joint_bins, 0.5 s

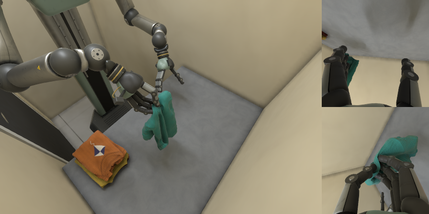R joints 38 23 -31 96 -52 -54 -126, 707 -82 350, 70 28 -66, -48 -50 -72, 0, tips 0 -5 144, 23 15 144, 0 12 151, -23 1 144. L joints 3 16 -8 102 -41 -50 -49, 588 154 171, 60 -30 -74, 32 94 -12, 126, tips 0 76 145, 23 -74 147, 0 -74 147, -23 -74 147. Torso joints 939. Base. Camera 938 -297 785, -39 41 -82, 74 67 -2

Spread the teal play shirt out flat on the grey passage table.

128 128 128 128 128 128 128 0 128 128 128 128 128 128 128 128 128 128 128 128 128 128 128 128 128 128 128 255 128 128 128 128 128 128 128 128 128 128 128 128 128 128 128 128
